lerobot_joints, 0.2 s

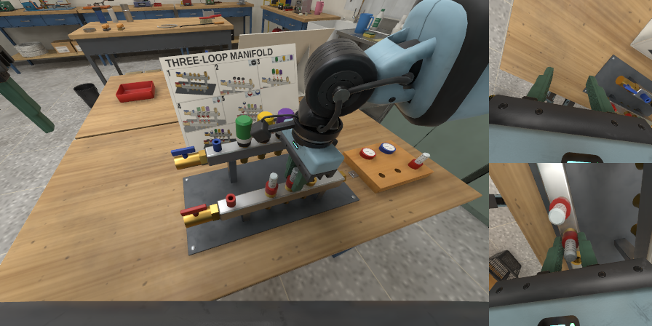R joints 155 30 -113 118 -65 73 153, 415 -106 118, 0 1 -100, 96 26 0, 25. L joints 151 64 -83 113 -63 115 -90, 397 329 262, 0 0 -100, 57 -82 0, 56. Torso joints 358. Base. Head 0 49. Camera 209 0 407, 66 0 -75, 0 -100 0
{"right_j1.pos": 155.2, "right_j2.pos": 30.1, "right_j3.pos": -113.2, "right_j4.pos": 118.1, "right_j5.pos": -64.7, "right_j6.pos": 72.7, "right_j7.pos": 152.7, "right_grip.pos": 23, "left_j1.pos": 150.6, "left_j2.pos": 63.9, "left_j3.pos": -83.4, "left_j4.pos": 112.5, "left_j5.pos": -63.0, "left_j6.pos": 115.1, "left_j7.pos": -89.9, "left_grip.pos": 51, "t1.pos": 358.4, "forward.pos": 0.0, "left.pos": 0.0, "turn_left.pos": 0.0, "pan.pos": 0.0, "tilt.pos": 48.7}

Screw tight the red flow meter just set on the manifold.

{"right_j1.pos": 155.3, "right_j2.pos": 30.1, "right_j3.pos": -113.3, "right_j4.pos": 118.1, "right_j5.pos": -64.7, "right_j6.pos": 72.6, "right_j7.pos": 153.5, "right_grip.pos": 17, "left_j1.pos": 150.6, "left_j2.pos": 63.9, "left_j3.pos": -83.4, "left_j4.pos": 112.5, "left_j5.pos": -63.0, "left_j6.pos": 115.1, "left_j7.pos": -89.9, "left_grip.pos": 51, "t1.pos": 358.4, "forward.pos": 0.0, "left.pos": -0.2, "turn_left.pos": 0.0, "pan.pos": 0.0, "tilt.pos": 48.7}
